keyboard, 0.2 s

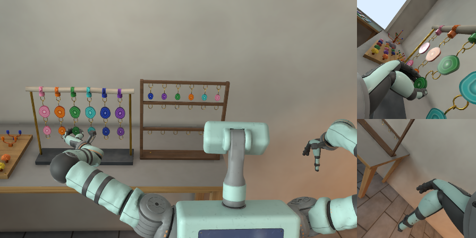R 529 683 1016, 0 100 0, -8 0 100, 81, tips 13 -10 103, 18 89 104, 3 90 105. L -407 745 1254, -8 0 100, 100 0 8, 26, tips 13 -19 104, 18 -57 106, 3 -58 105. Base. Camera 1707, 3 47 88, 100 -6 0

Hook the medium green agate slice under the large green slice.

L> a1 w5 x15
